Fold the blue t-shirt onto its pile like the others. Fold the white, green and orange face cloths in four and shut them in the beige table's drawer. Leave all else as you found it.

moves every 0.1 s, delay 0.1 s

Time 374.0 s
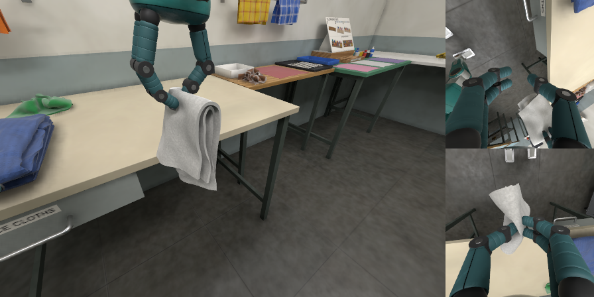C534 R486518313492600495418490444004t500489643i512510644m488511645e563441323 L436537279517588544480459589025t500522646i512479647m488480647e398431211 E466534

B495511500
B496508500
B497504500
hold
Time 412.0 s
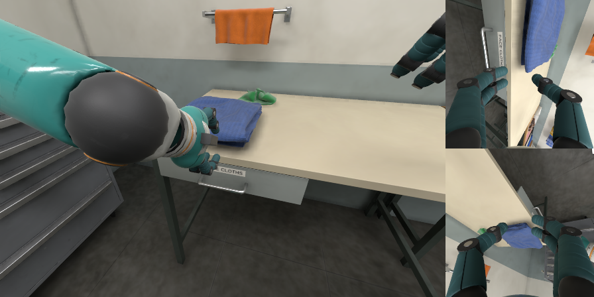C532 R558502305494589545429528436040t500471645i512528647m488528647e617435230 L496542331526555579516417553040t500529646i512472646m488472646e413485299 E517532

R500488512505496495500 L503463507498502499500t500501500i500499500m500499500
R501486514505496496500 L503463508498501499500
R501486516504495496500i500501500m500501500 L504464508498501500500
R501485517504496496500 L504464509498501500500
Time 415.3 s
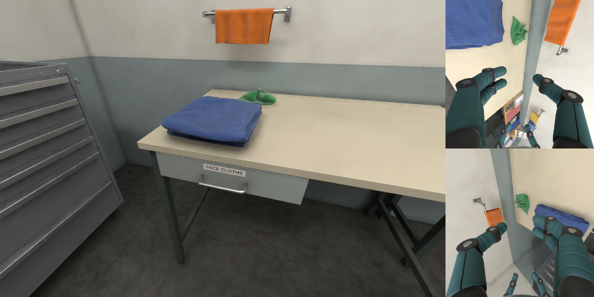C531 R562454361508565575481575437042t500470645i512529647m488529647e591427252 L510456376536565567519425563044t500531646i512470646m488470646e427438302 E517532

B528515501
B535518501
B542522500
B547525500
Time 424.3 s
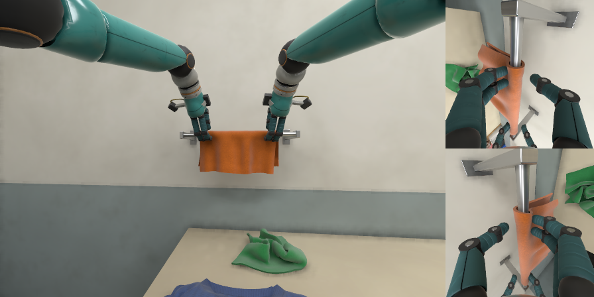C500 R541484395495566575493575434036t500473645i512527647m488526647e555459278 L487485401521566572507425566035t500525645i512474647m488474646e449461290 E506500

R500502499t500503501i500496500m500496500 L500503499i500506499m500505500
R500501499t500504501i500495500m500495500 L500502499t500496500i500505500m500505500
Ri500495500 Lt500499500i500501500m500501500
Rt500503499i500497499m500497499 Lt500496499i500503499m500503499
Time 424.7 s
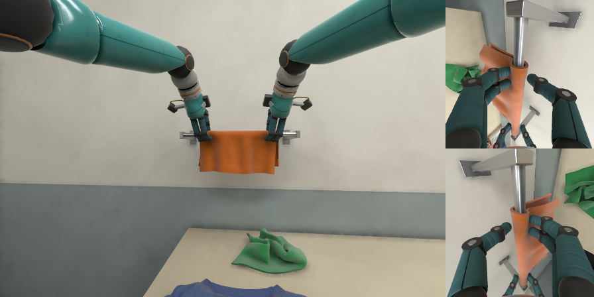C500 R541485394495566575493575434027t500478645i512522647m488522647e559459278 L487486400521566572507425566025t500521645i512479647m488479647e446462291 E506500

R500500500t500502500i500498500m500498500 Lt500492498i500507498m500506498
Rt500505500i500494500m500494500 Lt500490497i500509498m500508498
Ri500495500m500495500 Li500508498
Rt500505500i500494500m500494500
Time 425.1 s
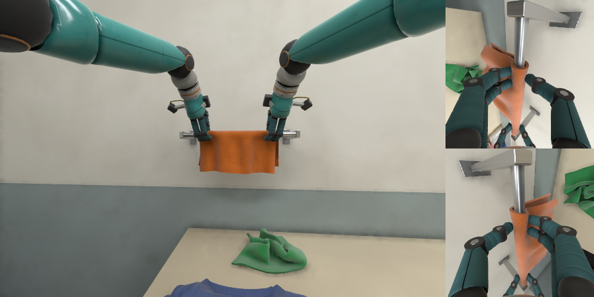C500 R541485394495566575493575434022t500481646i512521647m488520647e560459278 L487486400521566572507425566019t500517645i512480646m488480646e446462291 E506500

Rt500506499i500492499m500497499 Lt500493497i500508497m500507498
Rt500502499
Rt500505498i500494498m500494498 Lm500507498
Rt500509496i500491496m500491497
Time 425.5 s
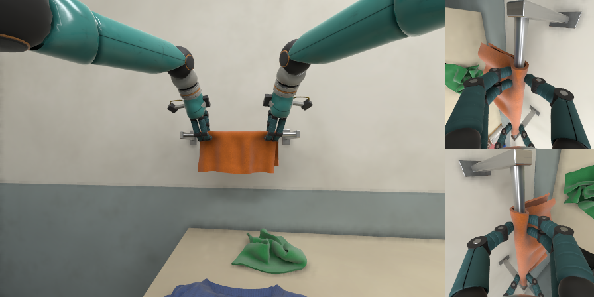C500 R541485394495566575493575434020t500483646i512520648m488520648e560459278 L487486400521566572507425566018t500516644i512480646m488481646e446462291 E506500

Rt500513495i500489495m500488496
hold
Lt500493498
hold
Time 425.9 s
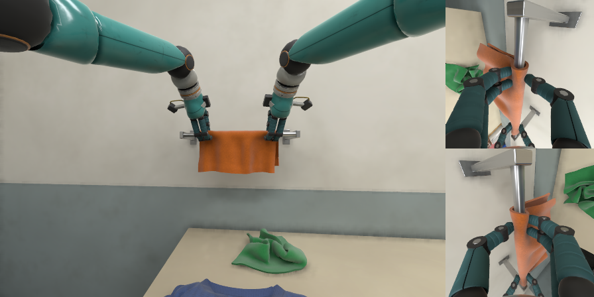C500 R541485394495566575493575434019t500483646i512520647m488519647e560459278 L487486400521566572507425566018t500516644i512480646m488481646e446462291 E506500

hold
hold
hold
hold
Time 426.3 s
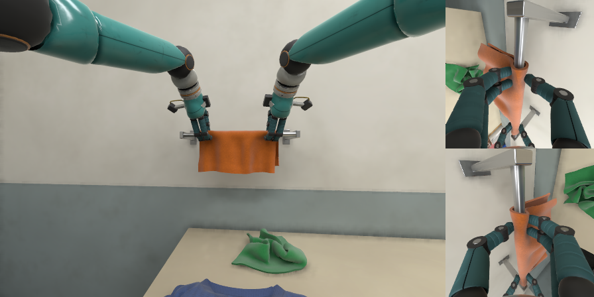C500 R541485394495566575493575434019t500484646i512520647m488519647e560459278 L487486400521566572507425566018t500516644i512480646m488481646e446462291 E506500

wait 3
R500499499 L499499499
R500498498 L499498498
R500497497 L499498498
R500497497 L499498498i500509498m500507498
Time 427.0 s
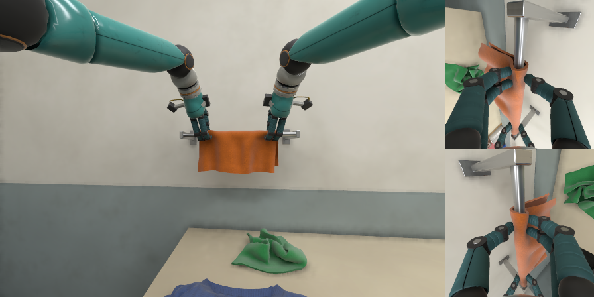C500 R541485394495566575493575434019t500483646i512520647m488519647e561458278 L487485400522566572507425566018t500515644i512480646m488481646e444461291 E506500

R500497497 L499498497
R501499498 L499499498t500495498m500507498
R501501500i500492498 L499500500i500508498
R501500500 L499499500t500496499
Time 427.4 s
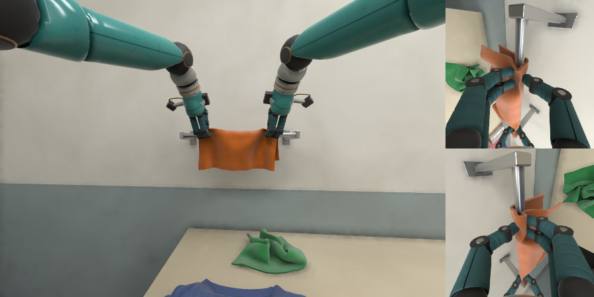C500 R541483392495565575493575434005t500491643i512515645m488513645e564457278 L487484399522565572507425566010t500512643i512484646m488486645e442461291 E506500

hold
R501499500 L499498500t500496499m500503500
R501499499 L500498499t500496499i500507498
R501499499e503494498 L500498499i500507498
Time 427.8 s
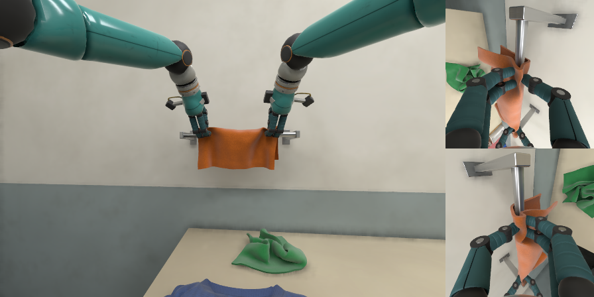C500 R541483392495566575493575434004t500492643i512513645m488512645e565456277 L486484398521566572507425566007t500510643i512485646m488488645e441461291 E506500

R500499499m500495499 L500499499t500496499i500507498m500503499
R500498499 L499499499i500505499m500503499
R500499499 L499499499t500496499
R500499499 L500499498i500504499m500503499
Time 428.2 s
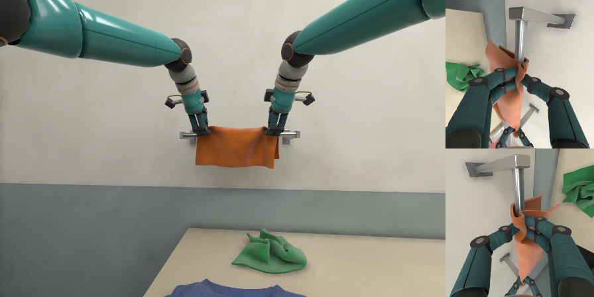C500 R541482391495566575493575434003t500492643i512512645m488512645e567455277 L486483397521566572507425566002t500508643i512489645m488489645e439460291 E506500

R500498498i500496499 L500498498i500505499m500504499
Ri500496499 Lt500496498
R500498498t500505499 L500498498
R500499498i500496499 L500498498t500495498m500504499
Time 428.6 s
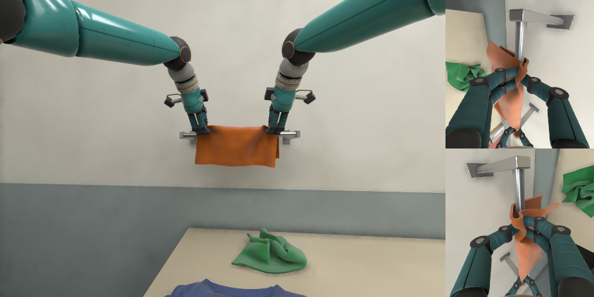C500 R541481390495566575493575434003t500492643i512511645m488511645e568454276 L486482397521566572507425566002t500508643i512490645m488490645e438460291 E506500

R500498498 L499498498
Rt500505498i500495498m500494498 L499498498
R500498498 L499498498i500505498
R500498497 L499498498
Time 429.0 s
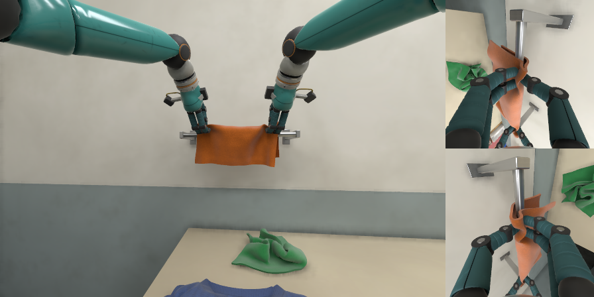C500 R541481390495566575493575434002t500492644i512511646m488512646e569453276 L486481396522566572507425566001t500508643i512490645m488490645e437460290 E506500

R501497497 L499498498
R501498497 L500498497
R500498497 L499498497
R500497497 L499497497e496495498
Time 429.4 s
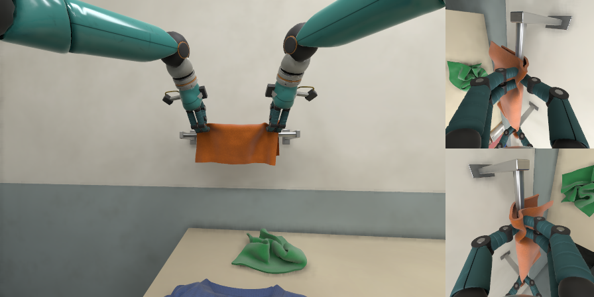C500 R541480388495566575493575434002t500492644i512511645m488511646e571452275 L485481395522566572507425566001t500508643i512490645m488490645e435459290 E506500

hold
hold
hold
hold
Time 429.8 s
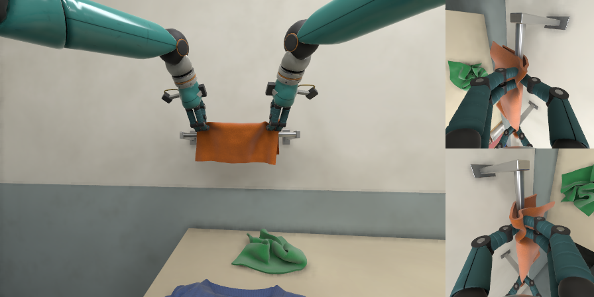C500 R541479387495566575493575434002t500492644i512511645m488511646e571451275 L485480394522565572507425566001t500508643i512490645m488490645e435458290 E506500

hold
hold
hold
hold
hold
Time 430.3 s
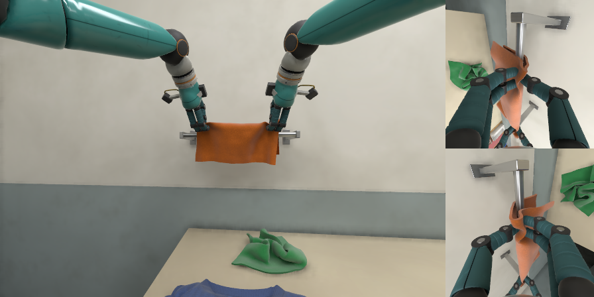C500 R541479387495566575493575434002t500492644i512511645m488511646e571451275 L485480394522566572507425566001t500508643i512490645m488490645e435458290 E506500

hold
hold
hold
hold
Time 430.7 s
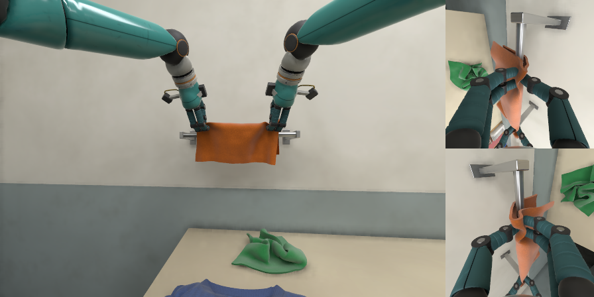C500 R541479387495566575493575434002t500492644i512511645m488511646e571451275 L485480394522566572507425566001t500508643i512490645m488490645e435458290 E506500

hold
hold
hold
hold
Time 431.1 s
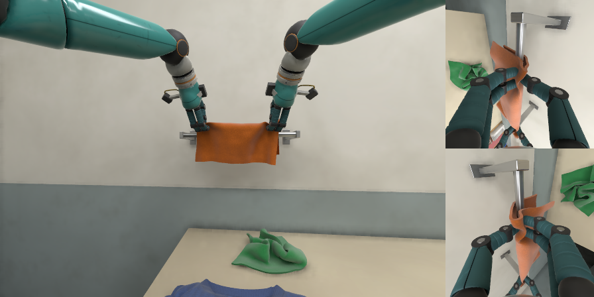C500 R541479387495566575493575434002t500492644i512511645m488511646e571451275 L485480394522566572507425566001t500508643i512490645m488490645e435458290 E506500

R500494499t500507497i500493498m500493497 L499495498t500493497i500506498m500506498
R499488498t500511495i500491497m500490496 L498489496t500489495i500509496m500509496
R499481494i500490497m500489496 L498482493i500510496
R498477491t500512494i500490496 L497480489t500489495
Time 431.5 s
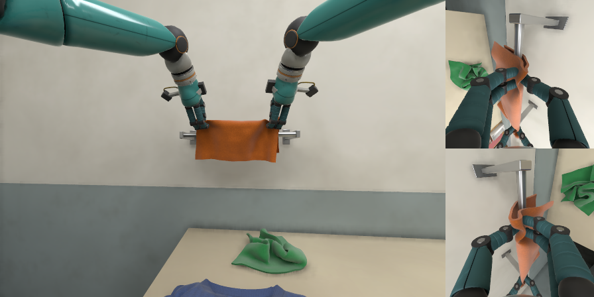C500 R541477387495566575493575434002t500492644i512511646m488511646e571450275 L485478393522565572507425566000t500508643i512490645m488490645e434457289 E506500

R499475489 L497477487
R498477487m500489496 L498478486
R498479484 L498480484
R498482482 L498481482
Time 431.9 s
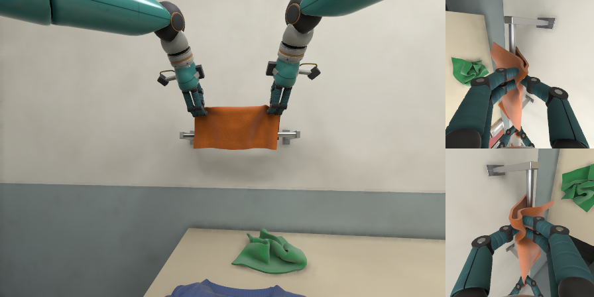C500 R540467382495566575493575434001t500492644i512510646m488511646e573445272 L484468388522565572507425566000t500507643i512490645m488490645e430452288 E506500

R498486479i500490496 L497486478
R498492475499500500500 L497492475498500501500
R497496474498500500500e517486487 L496497475e482492493
R497498474497500501500 L497498474498500500500
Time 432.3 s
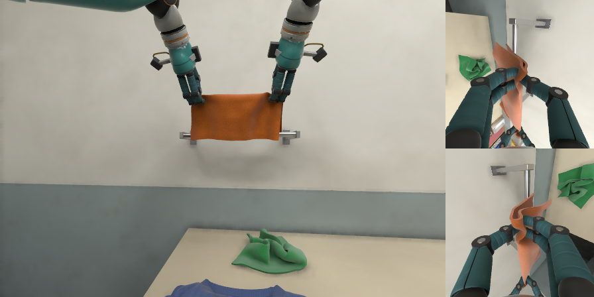C500 R539461373495566575493575434001t500492644i512510646m488511646e580439268 L483462379521566572508425566000t500507643i512490645m488490645e423449285 E506500

R497498473497500501500 L497499473497500500500
R497499474497500500500 L497500474497500500500
R498501474496500500500 L497501475496500500500
R497504475495500501500 L496504475495500501500
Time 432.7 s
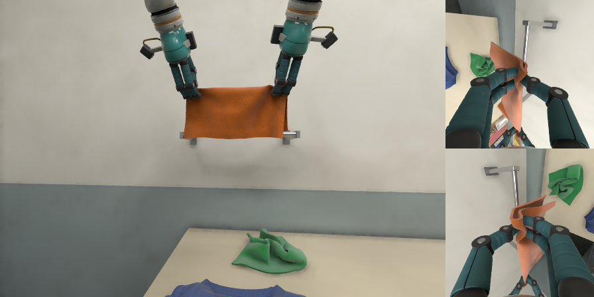C500 R538460361495568573492572432001t500492644i512510646m488511646e587434262 L482461367521568570507427568000t500507643i512490645m488490645e415446282 E506500

R498509477495500501500 L497509476495500501500
R498514479495500500500 L498514478495500501500
R498517480495500500500e508499495 L498517481495500501500
R498518482495500501500e508499495 L497518482495500500500
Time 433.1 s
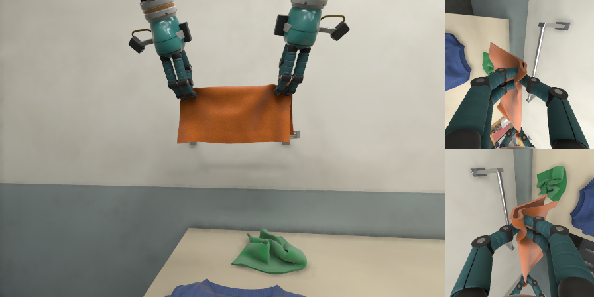C500 R537464351495573568492568427001t500492644i512510646m488511646e592434259 L480465356520573565508432573000t500507643i512490645m488490645e409446280 E506500

R498519483495500501500 L497520483495500500500e489502496
R498520483496500500500 L498521484496500501500
R499520484496500500500 L498520484496500501500
R498522485495500501500 L498521485495500501500
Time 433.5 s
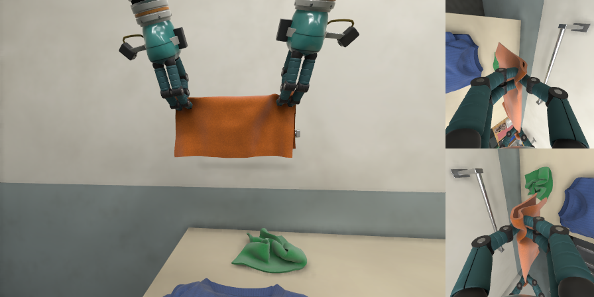C500 R536472343494577563491563423001t500493644i512510646m488511646e595433258 L480473348520577560508437577000t500507643i512490645m488490645e405447278 E506500

R498523486495500501500 L498522487495500500500
R499523488495500500500 L498523488495500500500
R499523489495499500500 L499524489495500501500
R499524489496500501500e503505500 L499525489496500501500
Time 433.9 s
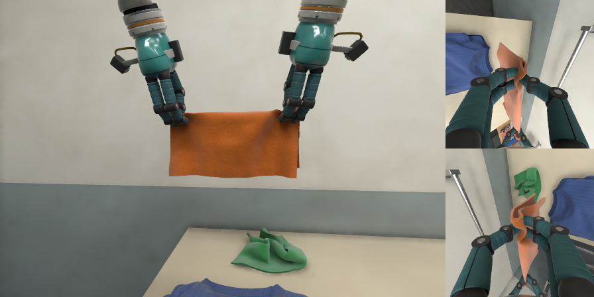C500 R535482336494581558491557418001t500493644i512510646m488511646e598436258 L479483342519581555509443582000t500507643i512490645m488490645e402450278 E506500

R499525490496500501500e503504500 L499525490496500500500
R499524491496500500500 L498523491496500500500
R499527492495500500500 L498527492495500501500
R499524493496500501500 L499524494496500501500
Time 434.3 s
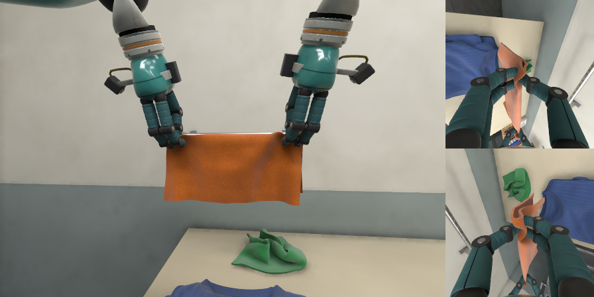C500 R534493332493585552490552415001t500493643i512510646m488511646e599439258 L478495337519585550509448585000t500507643i512490645m488490645e400455278 E506500

R500526494496500501500 L500525494496500500500
R500525495496500500500 L500525495496500500500
R500522496496500500500 L499521497497500500500
R500517498 L499517498497500500500m500510496
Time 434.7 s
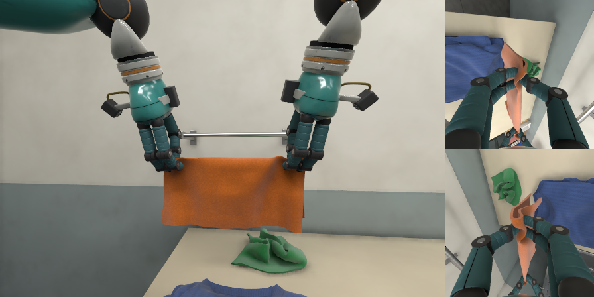C500 R534504329492588547490546412001t500493643i512511646m488511646e600443260 L478506335518588544509453588000t500507643i512490645m488490645e399459279 E506500

R500512500498500500500 L500513499
R500508500 L500509500498500501500
R500505500 L500504500
L500501500500500500500
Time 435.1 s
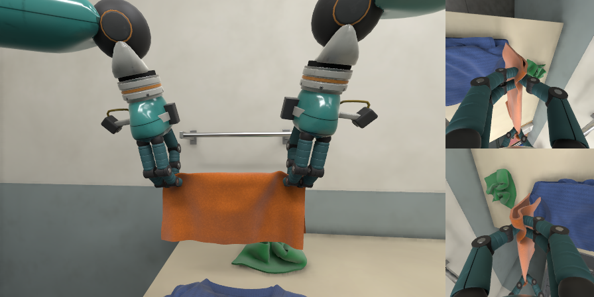C500 R534510328492589544490544411001t500493643i512511646m488511646e600446262 L478512334518589541510457590000t500507643i512490645m488490645e400462280 E506500

hold
hold
hold
hold
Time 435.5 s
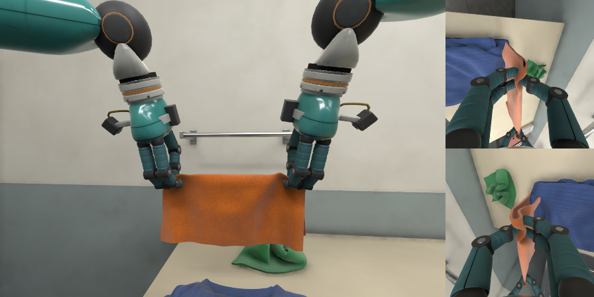C500 R534511328492589544490544411001t500493643i512511646m488511646e600446262 L478512334518589541510457590000t500507643i512490645m488490645e400462280 E506500

hold
hold
hold
B499499500
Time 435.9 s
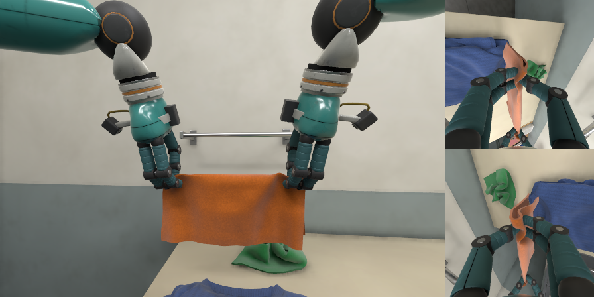C500 R534511328492589544490544411001t500493643i512511646m488511646e600446262 L478512334518589541510457590000t500507643i512490645m488490645e400462280 E506500

B499497500
B499495500
B498493500
B497491500
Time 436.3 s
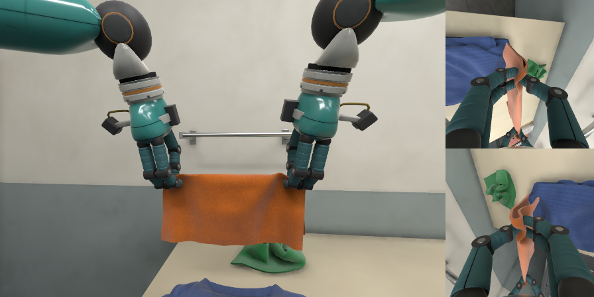C500 R534511328492589545490544411001t500493643i512511646m488511646e600446262 L478512334518589541510457590000t500507643i512490645m488490645e400462280 E506500

B497489500
B497487500
B496484500
B496482500
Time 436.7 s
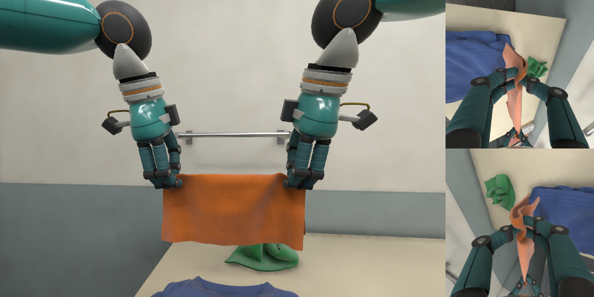C500 R534511328492589545490544411001t500493643i512511646m488511646e600446262 L478512334518589541510457590000t500507643i512490645m488490645e400462280 E506500

B495480500
B494479499
B494477499
B494475500
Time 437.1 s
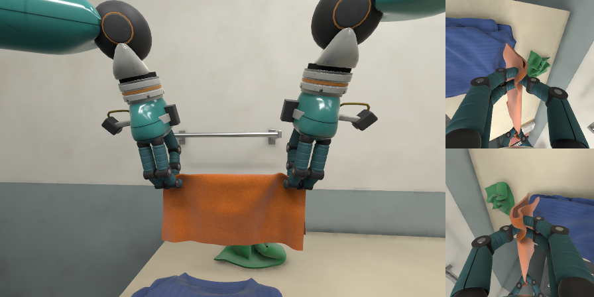C500 R534511328492589544490544411001t500493643i512511646m488511646e600446262 L478512334518589541510457590000t500507643i512490645m488490645e400462280 E506500

R501500500 B493473500
B493472500
B493470500
B492469500
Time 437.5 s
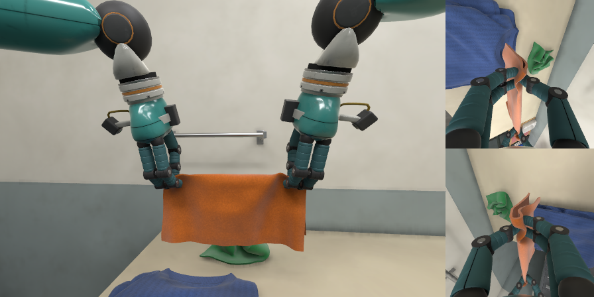C500 R534511328492589544490544411001t500493643i512511646m488511646e600446262 L478512334518589541510457590000t500507643i512490645m488490645e400462280 E506500

B491468500
B491466500
B491465499
B491464499
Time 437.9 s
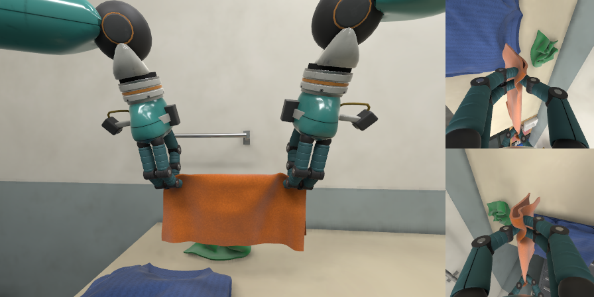C500 R534511328492589544490544411001t500493643i512511646m488511646e600446262 L478512334518589541510457590000t500507643i512490645m488490645e400462280 E506500

B491463500
B491462500
B490462500
B490461500
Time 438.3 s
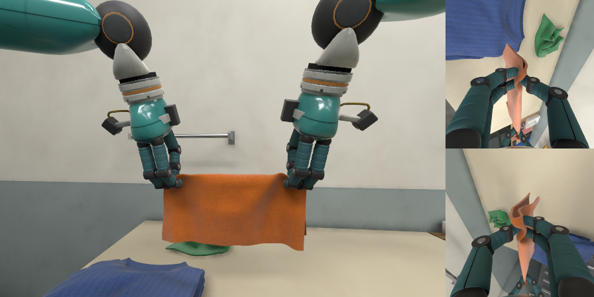C500 R534511328492589544490544411001t500493643i512511646m488511646e600446262 L478512334518589541510457590000t500507643i512490645m488490645e400462280 E506500

B490461500
B490461499
B490460499
B490460500
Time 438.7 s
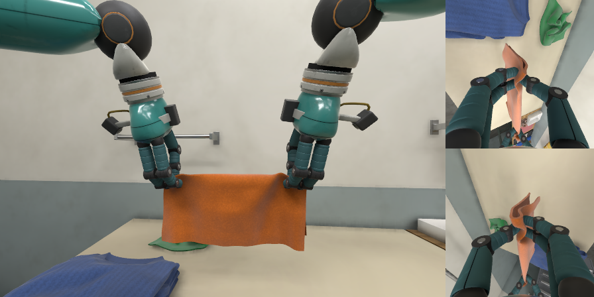C500 R534511328492589544490544411001t500493643i512511646m488511646e600446262 L478512334518589541510457590000t500507643i512490645m488490645e400462280 E506500

B489460500
B489461500
B490461500
B491461500
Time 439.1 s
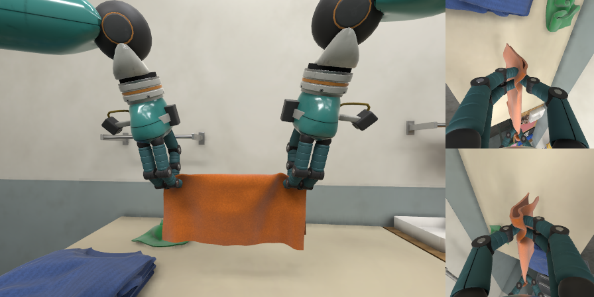C500 R534511328492589544490544411001t500493643i512511646m488511646e600446262 L478512334518589541510457590000t500507643i512490645m488490645e399462280 E506500

B491462499
B490463499
B490463500
B491464500
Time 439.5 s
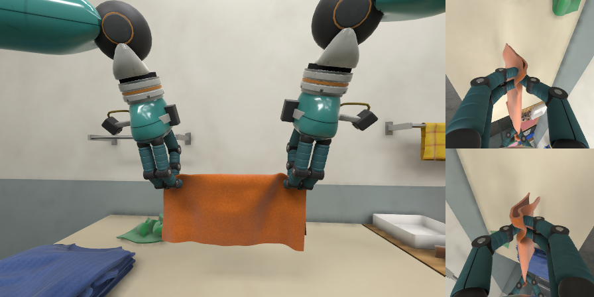C500 R534511328492589544490544411001t500493643i512511646m488511646e600446262 L478512334518589541510457590000t500507643i512490645m488490645e399462279 E506500

B491465500
B491467500
B492468500
B492469499
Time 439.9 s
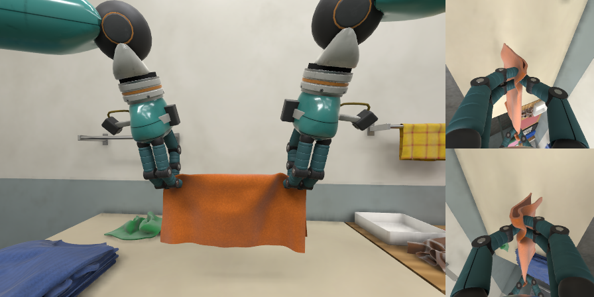C500 R534511328492589544490544411001t500493643i512511646m488511646e600446262 L478512334517589541510457590000t500507643i512490645m488490645e399462280 E506500

B493470499
B493472500
B493474500
B494476500
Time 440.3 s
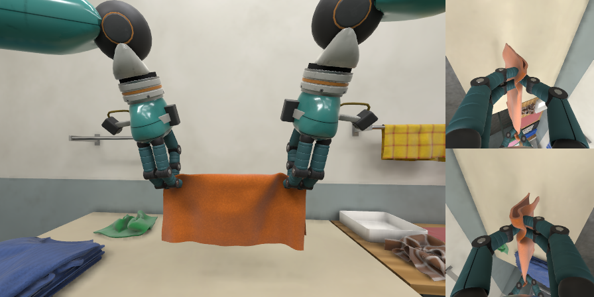C500 R534511328492589545490544411001t500493643i512511646m488511646e599446262 L478512334517589541510457590000t500507643i512490645m488490645e399462280 E506500

B494477500
B494479500
B495481500
B496483500
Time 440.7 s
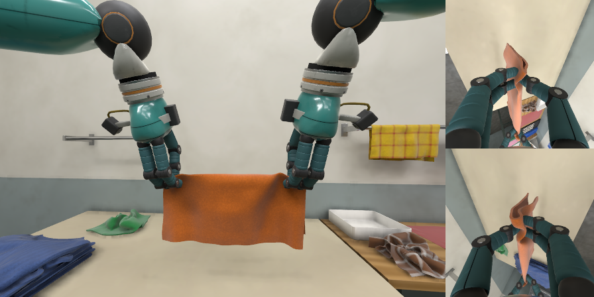C500 R534511328492589544490544411001t500493643i512511646m488511646e600446262 L478512334518589541510457590000t500507643i512490645m488490645e399462280 E506500

B496485500
B497487500
B498489500
B498491500
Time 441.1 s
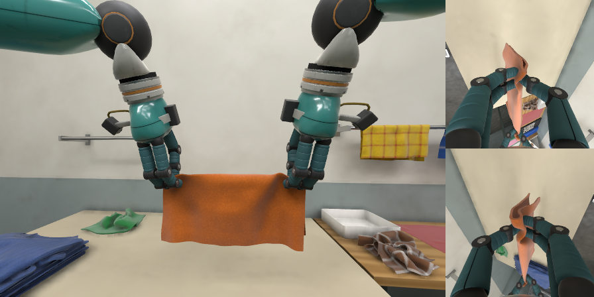C500 R534511328492589544490544411001t500493643i512511646m488511646e600446262 L478512334518589541510457590000t500507643i512490645m488490645e400462280 E506500

B498494500
B499496500
hold
hold
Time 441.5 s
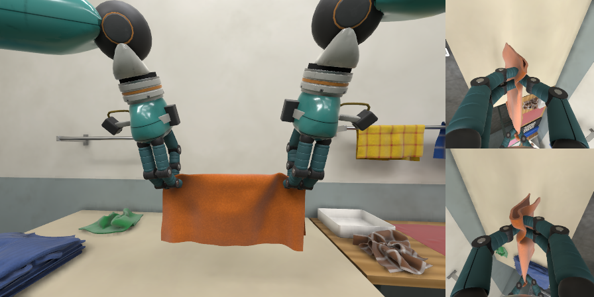C500 R534511328492589545490544411001t500493643i512511646m488511646e600446262 L478512334518589541510457590000t500507643i512490645m488490645e399462280 E506500

hold
hold
hold
hold
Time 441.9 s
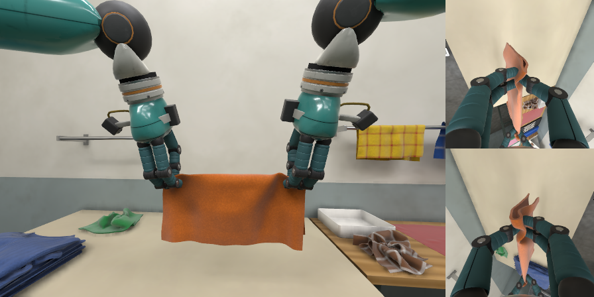C500 R534511328492589544490544411001t500493643i512511646m488511646e600446262 L478512334518589541510457590000t500507643i512490645m488490645e400462280 E506500

E487511
E461535
E428566
E401592
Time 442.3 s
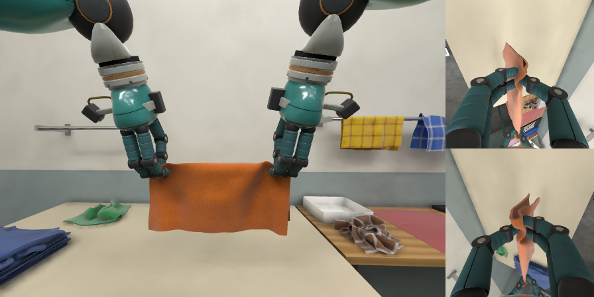C505 R524509331488589544498544410001t500493643i512511646m488511646e596444270 L468510331514589543501457590000t500507643i512490645m488490645e395460270 E501505

E389603
E396596
E423571
hold
